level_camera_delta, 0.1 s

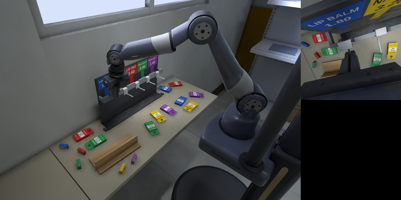R -159 514 736, -13 98 13, 68 -1 74, 4. Base. Camera 737, 1 59 80, 100 -2 0

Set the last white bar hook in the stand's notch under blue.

R500509500499500501496 B500500500
